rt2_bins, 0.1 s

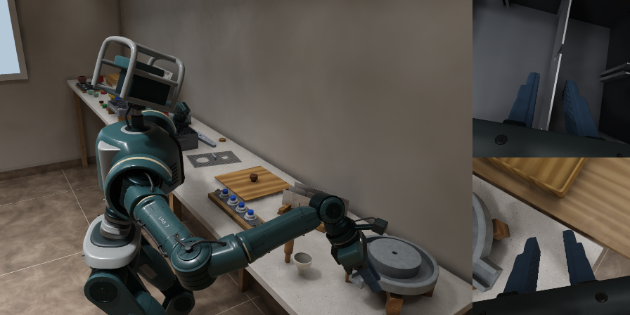R 586 -511 195, 56 -23 -79, -39 -92 -1, 27. L 114 874 59, -24 54 -81, 91 42 1, 27. Base. Camera 168 -1152 777, 13 91 -39, 99 -13 4

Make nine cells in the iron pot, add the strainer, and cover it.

0 128 128 128 128 128 128 193 129 127 136 128 128 128 193 128 128 128
